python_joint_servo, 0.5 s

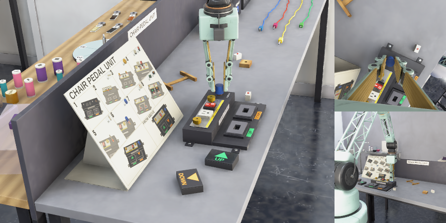R joints -9 37 112 0 32 -98, 730 111 85, 0 0 -100, -96 -30 0, 26. Torso joints 97. Camera 274 1689 864, 33 -82 -47, -94 -35 -6
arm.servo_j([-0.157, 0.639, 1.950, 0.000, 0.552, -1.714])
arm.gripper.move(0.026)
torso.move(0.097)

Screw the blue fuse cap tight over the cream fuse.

arm.servo_j([-0.157, 0.640, 1.951, -0.002, 0.550, -0.912])
arm.gripper.move(0.001)
